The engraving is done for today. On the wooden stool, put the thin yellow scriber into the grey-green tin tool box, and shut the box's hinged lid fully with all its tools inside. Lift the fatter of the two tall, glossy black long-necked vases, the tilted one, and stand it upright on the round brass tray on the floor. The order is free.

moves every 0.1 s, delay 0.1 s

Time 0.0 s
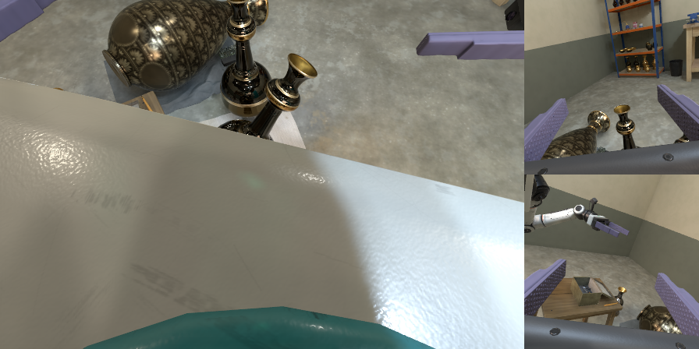C568 R543547323400507504503482598128e608574252 L414551343544507589589503455128e388583217 E516569

hold
E502490
E508467
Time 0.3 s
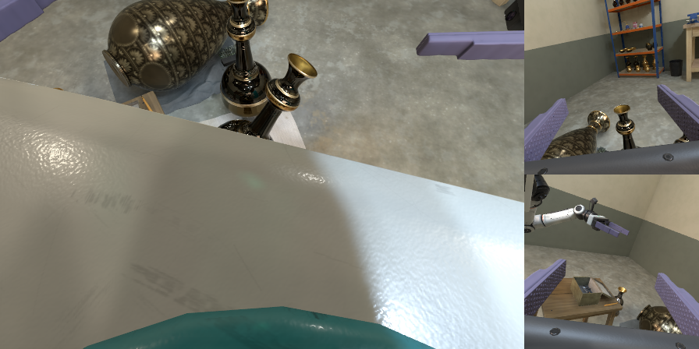C568 R543547323400507504503482598128e608574252 L414551343544507589589503455128e388583217 E516569

E514441
E517428
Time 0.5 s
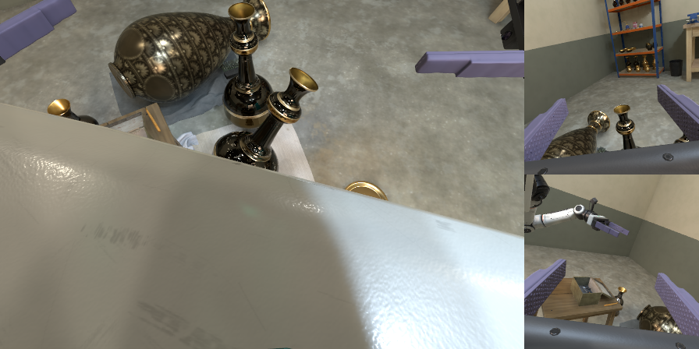C566 R544548322400507505504482598128e608575250 L415552343545507589589503454128e388584218 E516566

E515438
hold
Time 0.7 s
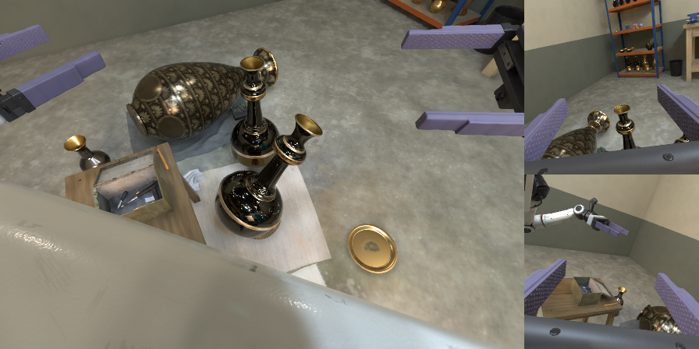C555 R548551317401507510508482598128e609578243 L420556344549507587587503450128e387588220 E519555

hold
hold
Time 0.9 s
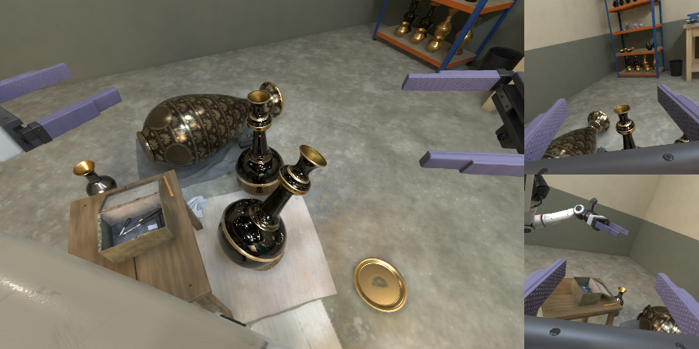C550 R550553315401507512510482598128e609580240 L422557345551507586586504449128e387589221 E520550

hold
hold
hold
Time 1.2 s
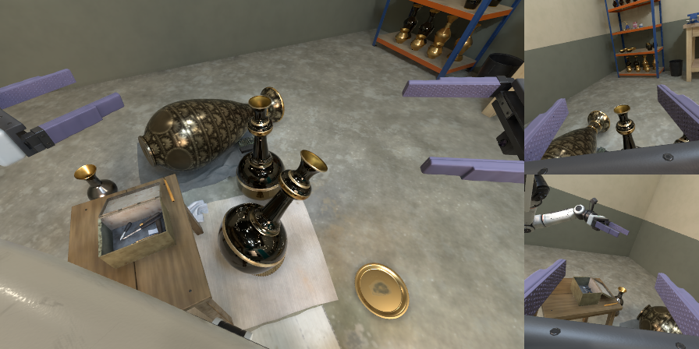C549 R550553315401507512511482598128e609580239 L422557345551507586586504448128e387589221 E520550

hold
L498513506494496500493
L496526513488492500486
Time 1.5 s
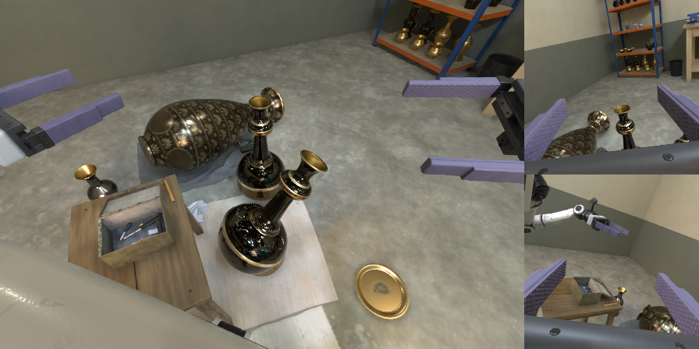C549 R550553315401507512511482598128e609580239 L422558345550508586586503449128e387589221 E520550

L496531515485490500500
L496531514485490500492e501508517
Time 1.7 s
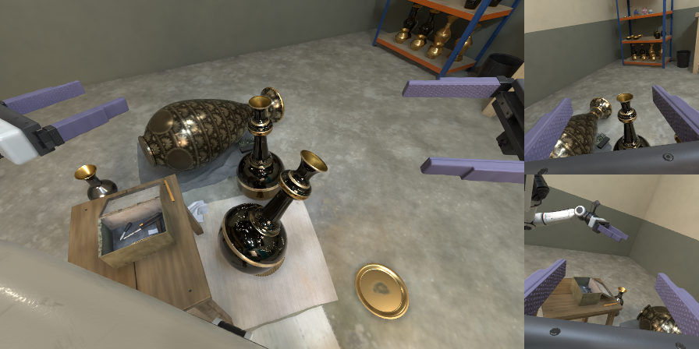C549 R550553315401507512511482598128e609580239 L421565348545517588589498455114e384586221 E520550

L496526512488491500500e531543532
L496521510490493500500e547554540
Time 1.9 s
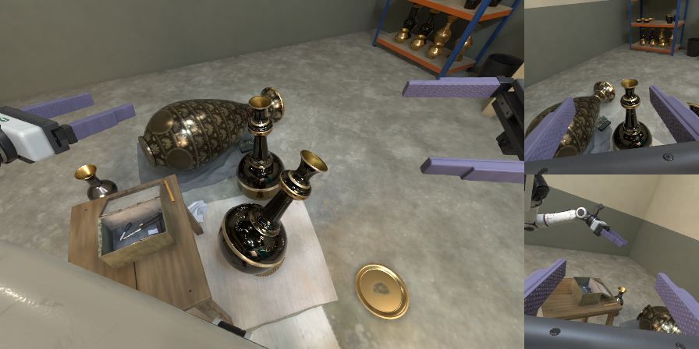C549 R550553315401507512511482598128e609580239 L421571351538526589592493462106e383587225 E520550

L497518508491494500500e546542541
L497520509490494500492e545531541
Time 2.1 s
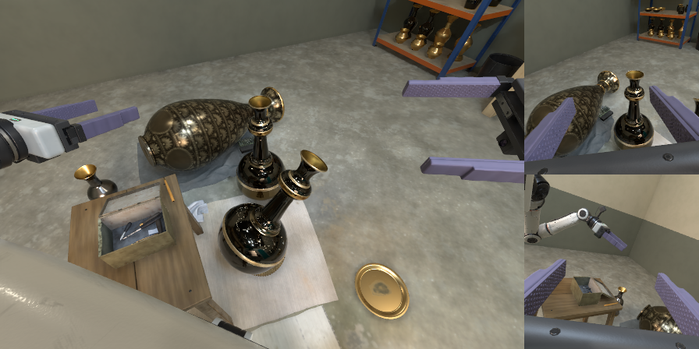C549 R550553315401507512511482598128e609580239 L420575353534532588594490467106e394599233 E520550

L497526511487492500500e549525546
L496532513484490500493e549518548
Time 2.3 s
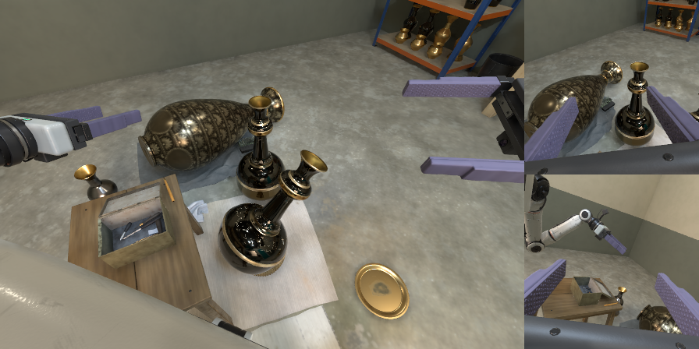C549 R550553315401507512511482598128e609580239 L419580356530539587596488473098e404606242 E520550

L496533514484489501500e544510544
L496533513484489501492e538504538
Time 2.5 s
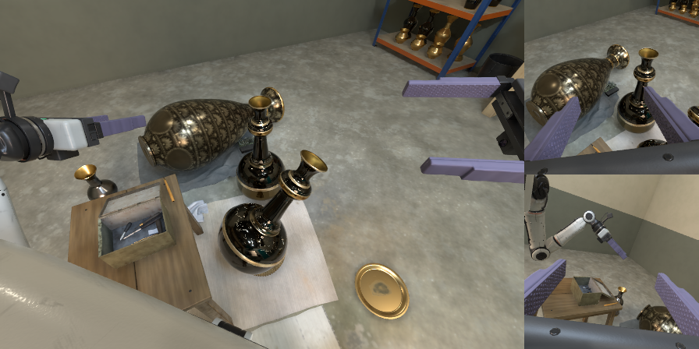C549 R550553315401507512511482598128e609580239 L418587359523549584597485482091e415611253 E520550

L496532512484490500500e534499534
L496532513484490500492e531496531
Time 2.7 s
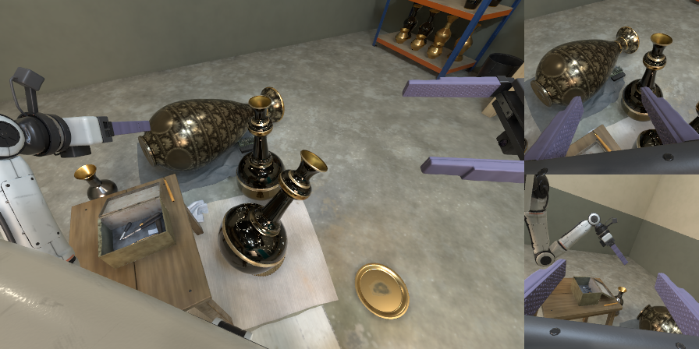C549 R550553315401507512511482598128e609580239 L417595361516559579598483492083e424612261 E520550

L496532513484489500500e528494529
L495532512484489500493e527492527
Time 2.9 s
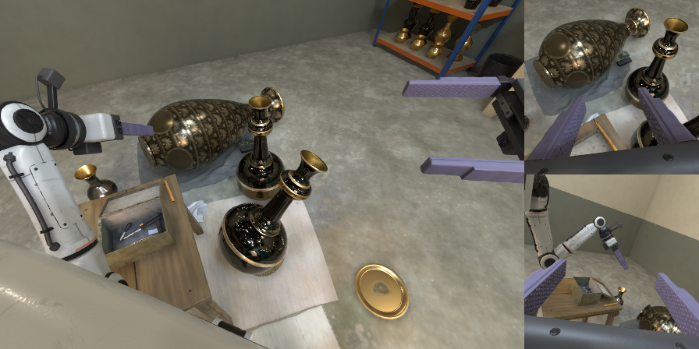C549 R550553315401507512511482598128e609580239 L416602364511568573598482502075e430611268 E520550

L495532511484489501500e526490526
L496531511484489501492e525488526
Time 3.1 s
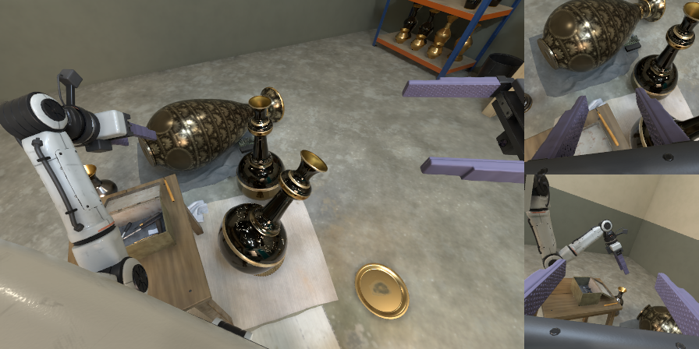C549 R550553315401507512511482598128e609580239 L415609367506576564598483512068e436609274 E520550

L496531511484489500500e525486526
L496531511485489500493e525483526
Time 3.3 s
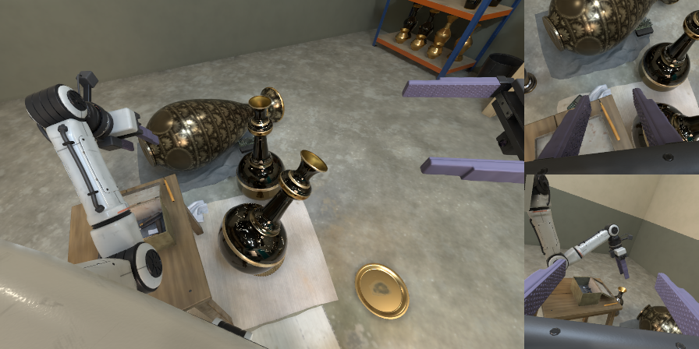C549 R550553315401507512511482598128e609580239 L415616370501584555596485522060e442607280 E520550

L496530511485489501500e525480526
L496530511484489501492e525475528
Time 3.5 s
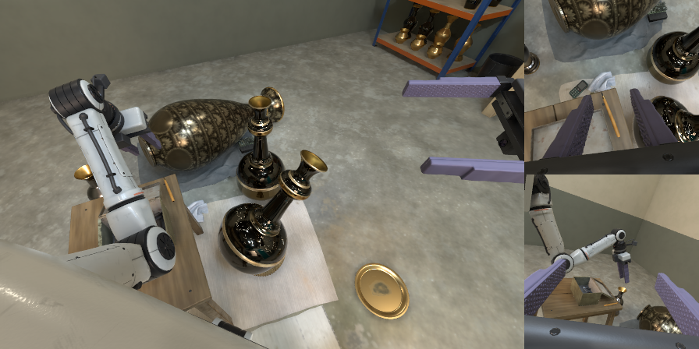C549 R550553315401507512511482598128e609580239 L414621371498588547595487529053e447603286 E520550

L496530510485489501500e525469531
L496529510486490500495e524463532
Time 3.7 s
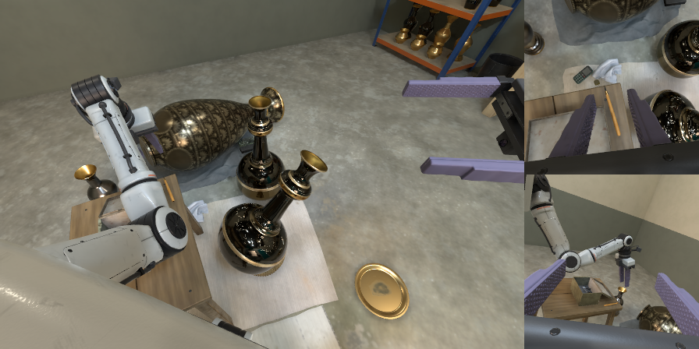C549 R550553315401507512511482598128e609580239 L413629374494594532591492540045e452597292 E520550

L496526508487491500500e521458532
L499519507490493501500e516461526
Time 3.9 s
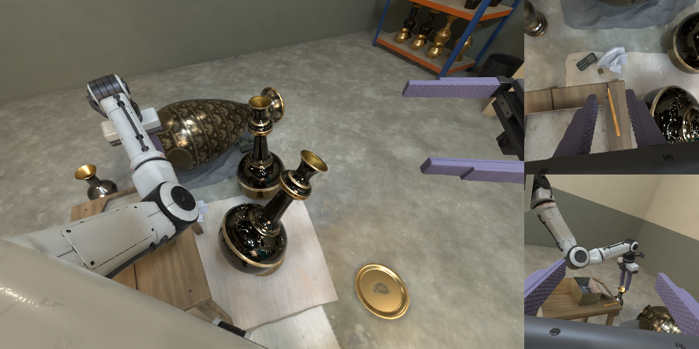C549 R550553315401507512511482598128e609580239 L412636376493597522588496547040e457589300 E520550

L502509504e509478513
hold
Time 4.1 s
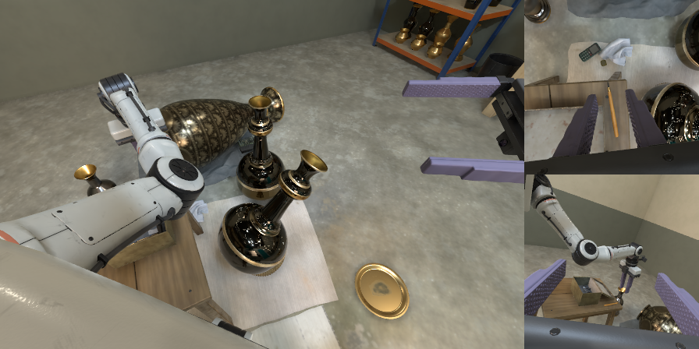C549 R550553315401507512511482598128e609580239 L413639378492599515586499550040e460580306 E520550

hold
hold
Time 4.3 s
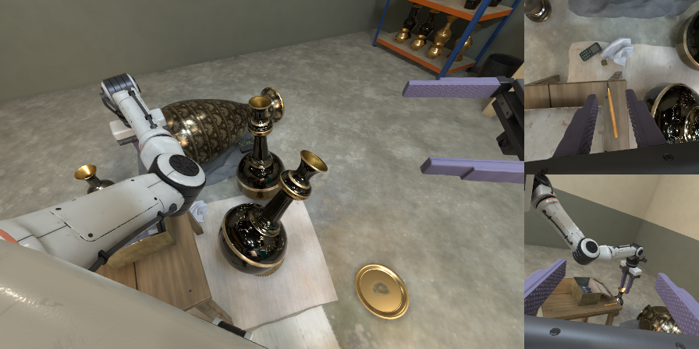C549 R550553315401507512511482598128e609580239 L413639378492599515586500551040e461579307 E520550

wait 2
L499500500
hold
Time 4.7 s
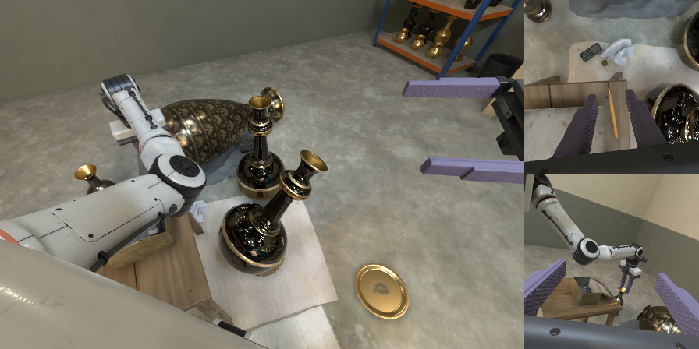C549 R550553315401507512511482598128e609580239 L412639378491598515586500551040e461579307 E520550

hold
L498514501499500500496e497499502
L496528502498500499491e495497503
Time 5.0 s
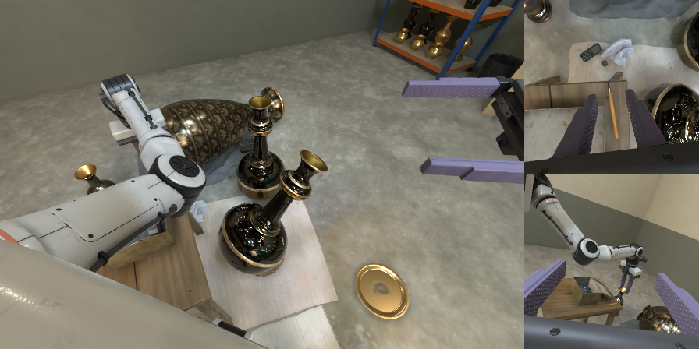C549 R550553315401507512511482598128e609580239 L412640378491598515586500551040e461579307 E520550

L494539502e493494506
L494543503499499499488e490490509
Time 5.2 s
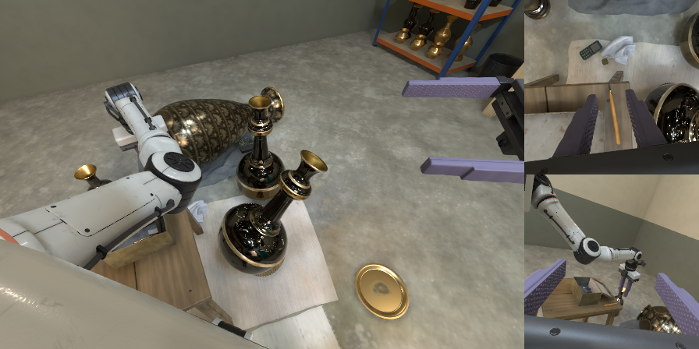C549 R550553315401507512511482598128e609580239 L411647378492599513586500551040e460578307 E520550

L496539502e489488510
L499530501499500500497e491488509
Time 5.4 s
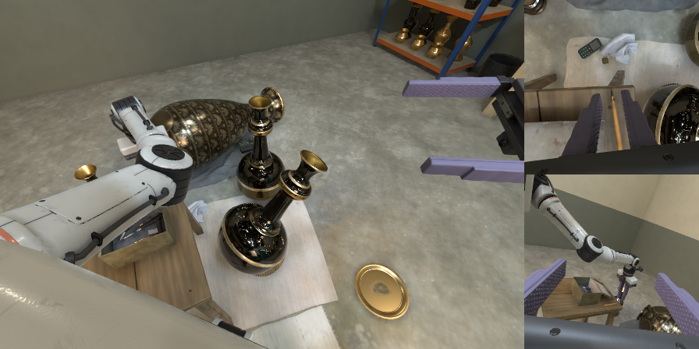C549 R550553315401507512511482598128e609580239 L410655379493599512586500552028e457576310 E520550

L502520497e497494504
L503513494e504501499
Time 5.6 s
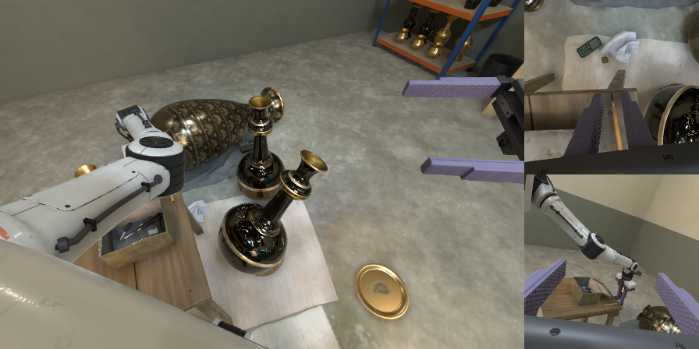C549 R550553315401507512511482598128e609580239 L410663379493599511586500552025e455574312 E520550

hold
L500502498
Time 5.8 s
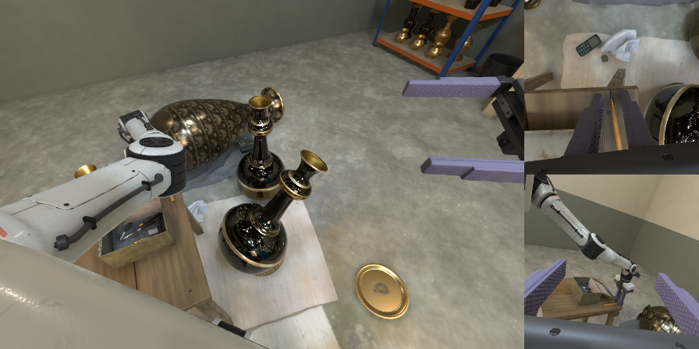C549 R550553315401507512511482598128e609580239 L410665378493599512586500552026e455574312 E520550

hold
L501502499500500500474
hold
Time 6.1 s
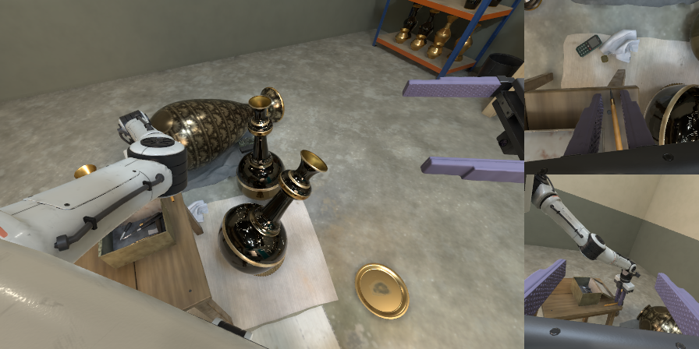C549 R550553315401507512511482598128e609580239 L410665378493599512586500552026e456574311 E520550

hold
hold
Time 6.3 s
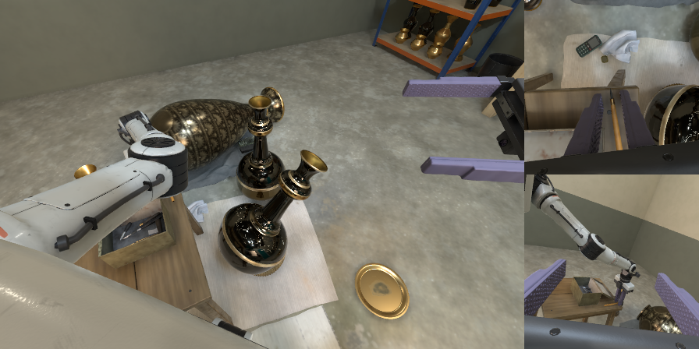C549 R550553315401507512511482598128e609580239 L410665378493599512586500552025e456574311 E520550

L500502499
hold
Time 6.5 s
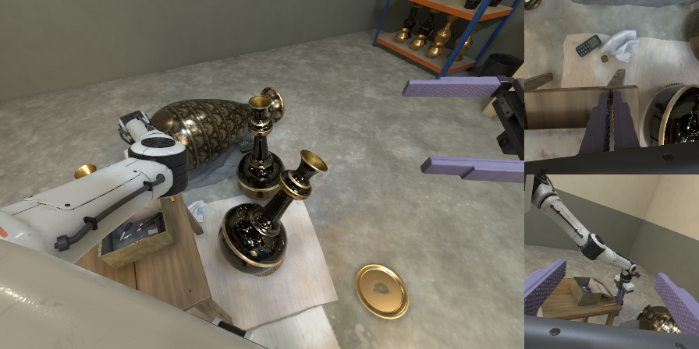C549 R550553315401507512511482598128e609580239 L410665378493599512586500552005e456574311 E520550

hold
Le500493503
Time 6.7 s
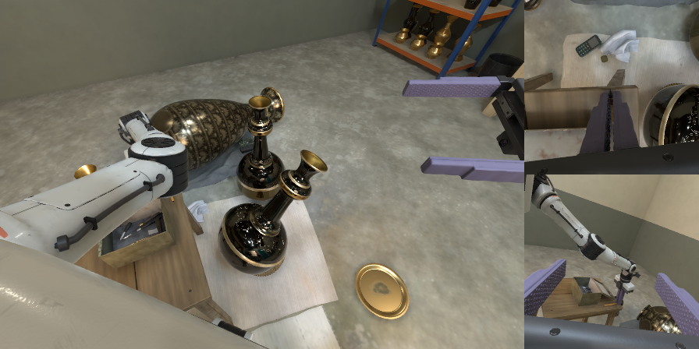C549 R550553315401507512511482598128e609580239 L410665378493599512586500552005e456574311 E520550

Le499486507
Le499484508
